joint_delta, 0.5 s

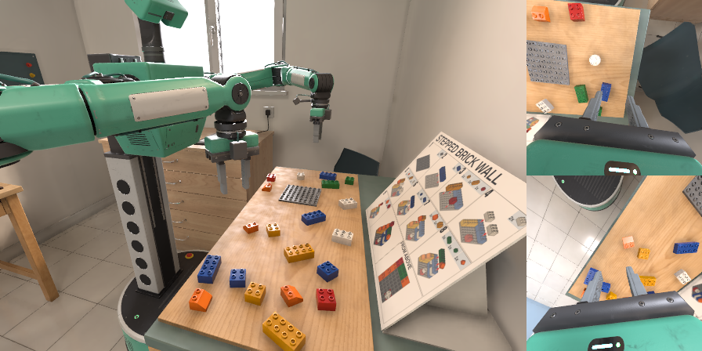R joints 92 66 -87 125 -87 93 -78, 464 -301 164, 1 0 -100, 69 72 1, 44. L joints 103 43 -103 99 99 -85 49, 603 216 168, 0 0 -100, 10 99 0, 44. Torso joints 634. Base. Camera 690 -795 406, -28 89 -37, 96 30 -1

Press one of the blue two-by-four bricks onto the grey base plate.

R429636473475430432635500 L419419479386454570439500 T498 B500500500
